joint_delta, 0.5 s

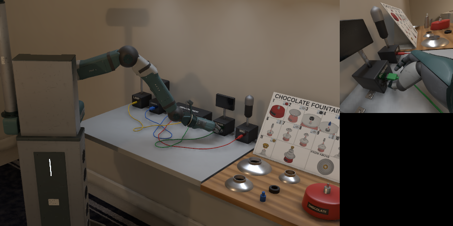R joints 84 64 85 -32 67, 176 -740 40, 62 -55 -57, -66 -75 1, 22, tips 15 21 124, 15 73 126, 6 44 74. Torso joints 602. Base. Camera -1898 -507 946, 93 0 -37, 0 -100 1

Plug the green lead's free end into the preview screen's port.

R509478537506473499t500500500i500500500m500500500
